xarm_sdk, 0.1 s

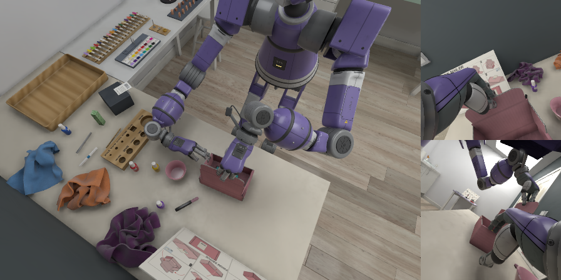R 478 -118 831, -4 61 -79, -6 79 62, 64, tips 15 7 125, 24 86 125, 6 87 125, -10 40 66. L 552 21 1005, 25 -15 -96, -96 -14 -23, 0, tips 15 -40 123, 24 -51 126, 6 -52 124, -10 -40 60. Base. Camera 789 129 1700, -41 -26 -88, -51 86 -2
right.set_servo_cartesian([478.4, -117.7, 830.8, 142.0, 0.6, -176.0])
right.set_gripper_position(570)
right.move_thumb(15.0, 7.2, 124.7)
right.move_index(24.1, 86.0, 125.1)
right.move_middle(6.4, 87.1, 125.4)
right.move_ring(-10.0, 40.2, 66.4)
left.set_servo_cartesian([551.7, 20.7, 1005.1, -166.6, -10.0, -84.2])
left.set_gripper_position(0)
left.move_thumb(15.5, -39.9, 123.4)
left.move_index(24.4, -50.9, 125.8)
left.move_middle(6.5, -51.5, 124.5)
left.move_ring(-9.7, -40.4, 60.3)
base.move(0.0, 0.0, 0.0)

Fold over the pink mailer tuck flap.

right.set_servo_cartesian([478.1, -118.0, 825.6, 143.0, 0.2, -176.2])
right.set_gripper_position(438)
right.move_thumb(15.1, 7.1, 124.7)
right.move_index(24.3, 85.3, 125.1)
right.move_middle(5.4, 78.1, 124.4)
right.move_ring(-10.0, 40.2, 66.6)
left.set_servo_cartesian([551.8, 20.8, 1002.8, -158.0, -9.9, -84.7])
left.move_thumb(21.4, -78.6, 99.3)
left.move_index(16.3, -27.5, 113.6)
left.move_middle(4.2, -32.9, 112.9)
left.move_ring(-9.7, -41.4, 57.3)
base.move(0.1, 0.0, 0.0)
